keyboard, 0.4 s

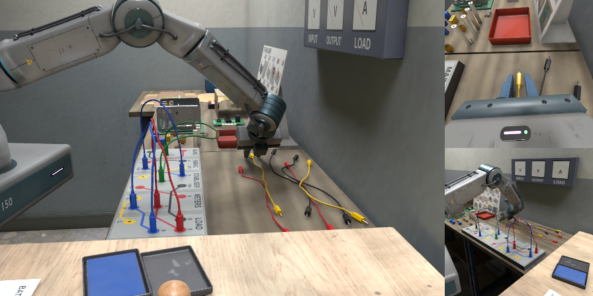R 78 335 1177, -11 65 75, 99 -1 15, 23. Base. Camera 354, 0 26 96, 100 1 0

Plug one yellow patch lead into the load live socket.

> f3 x23
